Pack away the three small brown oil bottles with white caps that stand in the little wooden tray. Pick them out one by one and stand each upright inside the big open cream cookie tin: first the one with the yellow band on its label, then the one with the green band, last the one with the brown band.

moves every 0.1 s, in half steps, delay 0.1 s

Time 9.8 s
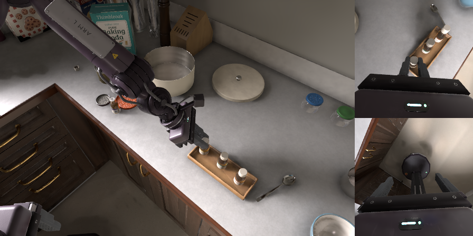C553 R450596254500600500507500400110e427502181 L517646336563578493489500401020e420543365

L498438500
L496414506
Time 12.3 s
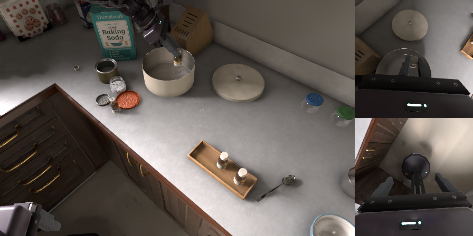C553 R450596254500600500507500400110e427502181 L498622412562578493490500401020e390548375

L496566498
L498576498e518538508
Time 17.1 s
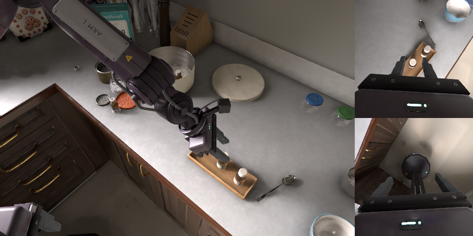C553 R451596254500600500507500400110e427502181 L529637324562578493489499401044e430539358

hold
L498502498
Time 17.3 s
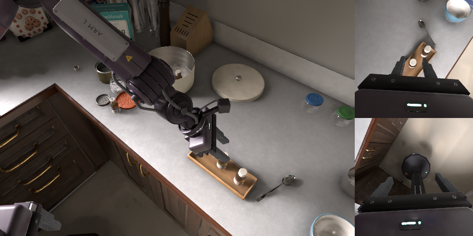C553 R450596255500600500507500400110e427502181 L529637324563578493489499401044e430539358

L500518500502500500500
L500536500
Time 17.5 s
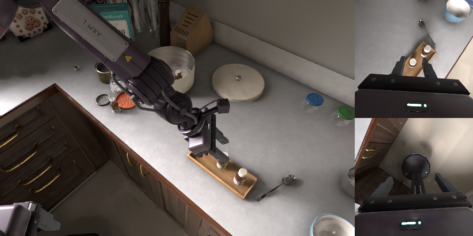C553 R450596254500600500507500400110e427502181 L529637324563578492489499401044e430539358

L498538500
L498526500500500500460
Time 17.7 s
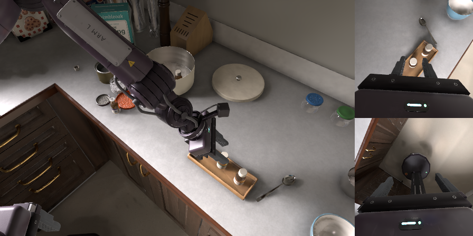C553 R450596254500600500507500400110e427502181 L529641324562578493489500401044e432541357

L498514500500500500460
L498504498500500498460
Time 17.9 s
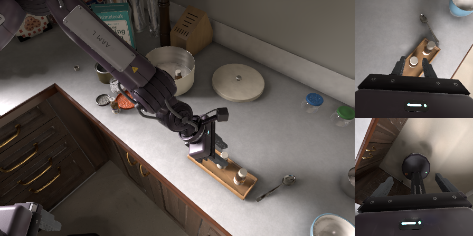C553 R451596254500600500507500400110e427502181 L529645325562578493489500401044e433543357

hold
L496498498500500500470
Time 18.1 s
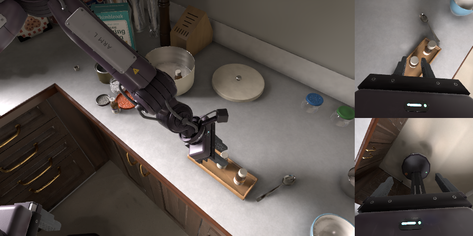C553 R451596254500600500507500400110e427502181 L530646325563578493489500401037e433543357

hold
hold
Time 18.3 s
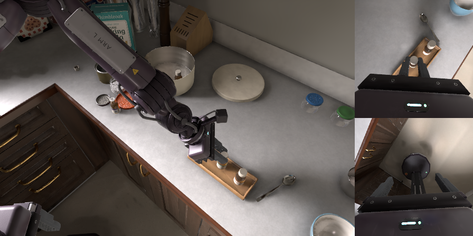C553 R450596254500600500507500400110e427502181 L529646325563578493489500401020e433543357

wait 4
L500498498
hold
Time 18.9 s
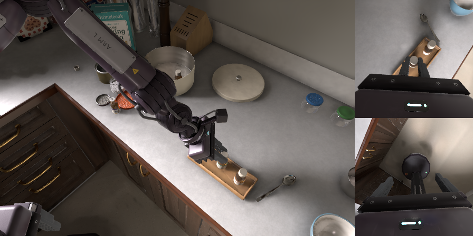C553 R450596254500600500507500400110e427502181 L529646325563578493489500401020e433543357

hold
L498500498
hold
L498494498
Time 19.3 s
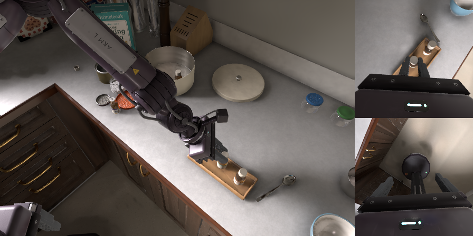C553 R450596254500600500507500400110e427502181 L530646325563578493489500401020e433544357

L498470498
L498440500
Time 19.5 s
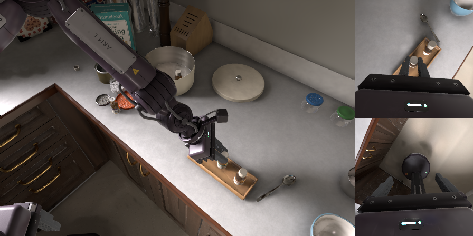C553 R450596254500600500507500400110e427502181 L530646325563578493489500401020e433543357

L494412506
L488400514
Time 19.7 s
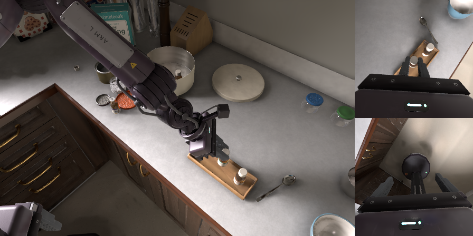C553 R451596254500600500507500400110e427502181 L530640325563578493489500401020e431541358

L478412540e446472518
L470436566e438486528
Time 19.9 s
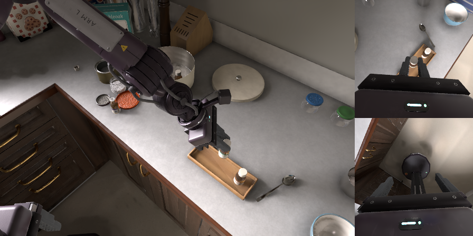C553 R450596254500600500507500400110e427502181 L529629327563577493489500401020e425537360

L464464586
L460486594
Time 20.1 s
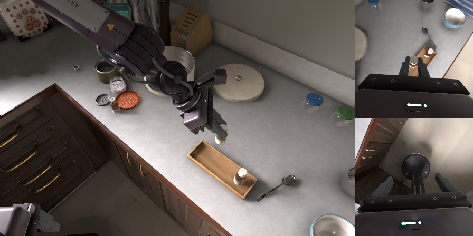C553 R450596254500600500507500400110e427502181 L525621334563578493489500401020e417535363

L458498596
L458500594
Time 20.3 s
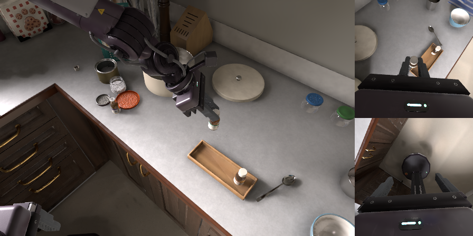C553 R450596254500600500507500400110e427502181 L521620345563578493489500401020e409538368

L456500594
L456498594
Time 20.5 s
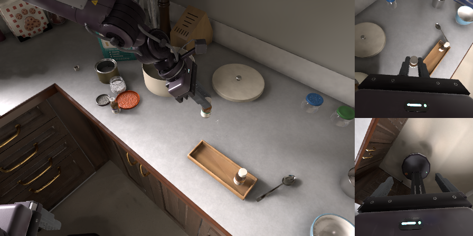C553 R450596255500600500507500400110e427502181 L518620353563578493489500401020e401542372

L456500594e454532514
L456502594
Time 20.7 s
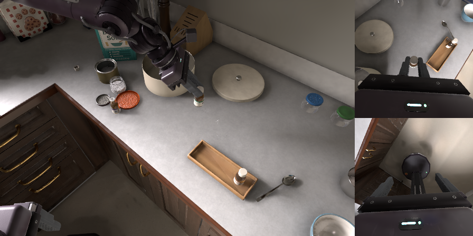C553 R450596254500600500507500400110e427502181 L512620367563577493489500401020e394548375

L458498594500500500500
L456498596
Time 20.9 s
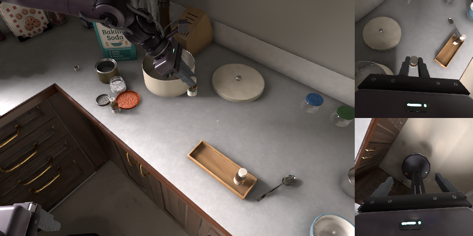C553 R450596254500600500507500400110e427502181 L507621377563577493489500401020e389551376

L454500596
L456500596
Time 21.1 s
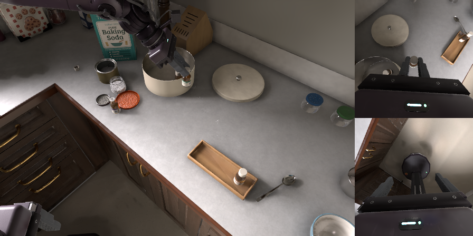C553 R450596254500600500507500400110e427502181 L503621388563577492489499401020e386551376

L456498594e500492498
L456498592e506498500
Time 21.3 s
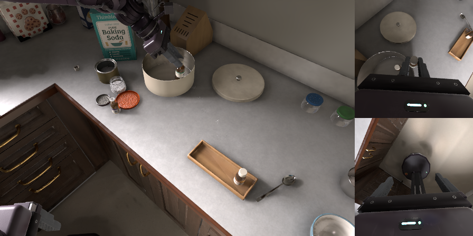C553 R450596254500600500507500400110e427502181 L498621399563578492489499401020e385551376

L462504578e510504502
L472508558
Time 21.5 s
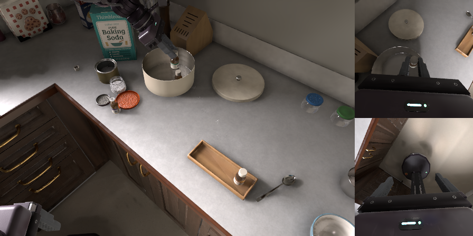C553 R450596254500600500507500400110e427502181 L495621407563578493489500401020e385550376

L484504528
L492498506
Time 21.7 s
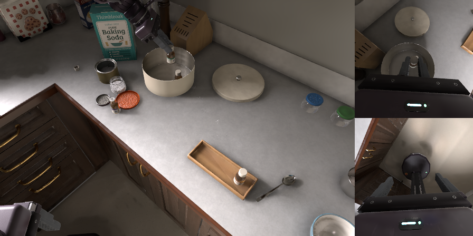C553 R450596254500600500507500400110e427502181 L491622417563578492489500401020e386550376

hold
hold
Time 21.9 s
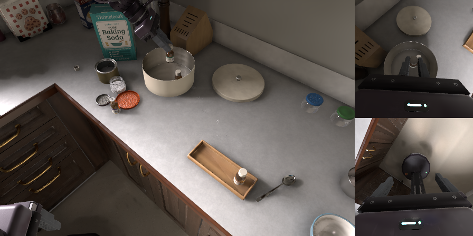C553 R450596255500600500507500400110e427502181 L490622419563578493489500401020e386551376

hold
hold
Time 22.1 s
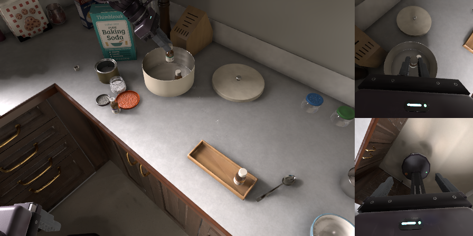C553 R450596254500600500507500400110e427502180 L490622418563578493489500401020e386551376

hold
L496498494
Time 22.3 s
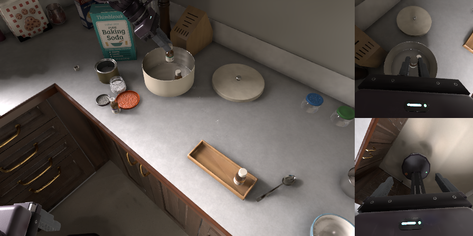C553 R450596254500600500507500400110e427502181 L490622418563578493489500401020e386551376

hold
hold
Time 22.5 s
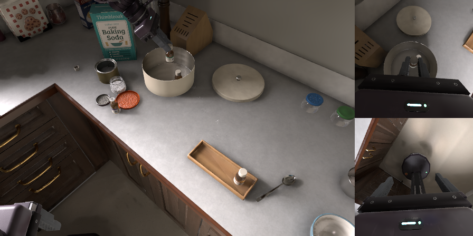C553 R450596254500600500507500400110e427502181 L490622418563578493489500401020e386551376

hold
hold
L496520498
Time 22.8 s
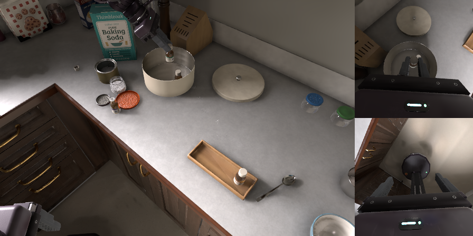C553 R450596254500600500507500400110e427502181 L490622418563578493489500401020e385550376

L496544496
L498566496
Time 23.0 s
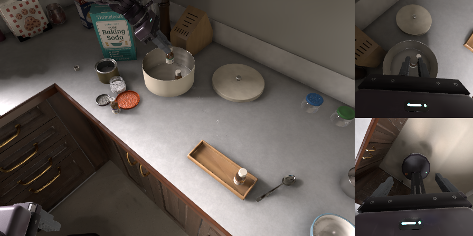C553 R450596254500600500507500400110e427502181 L490626418562578493489500401020e386551376

L498576498
L494572496
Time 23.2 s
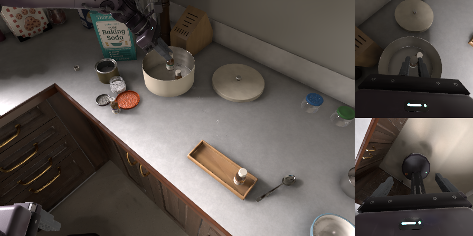C553 R450596254500600500507500400110e427502181 L490634418563578493489500401020e387555377

L494554496
L496534496
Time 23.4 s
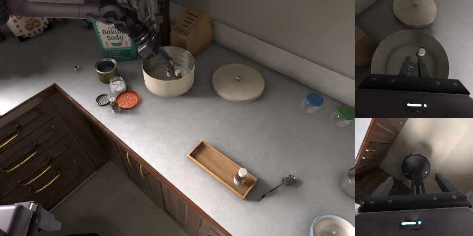C553 R451596255500600500507500400110e427502181 L490642418563578493489500401020e388561378

L494520496
L494510494
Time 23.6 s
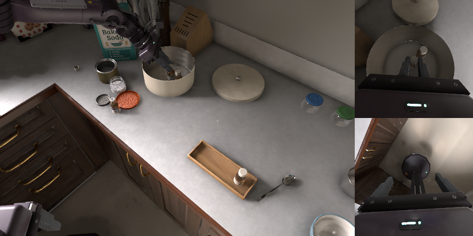C553 R450596254500600500507500400110e427502181 L491645418563578493489500401020e388565378

L494504494500500500524
Le502498502
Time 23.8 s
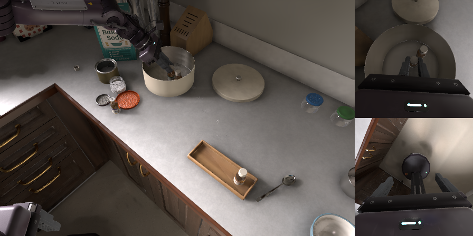C553 R450596254500600500507500400110e427502181 L491646418563577493489500401020e388567378

L492502496
hold
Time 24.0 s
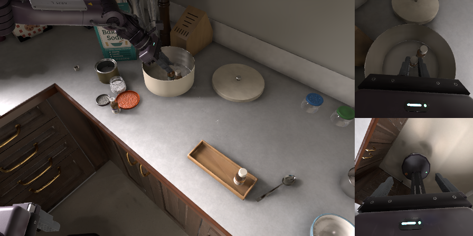C553 R450596254500600500507500400110e427502181 L490646418563578493489500401025e388566378

hold
hold
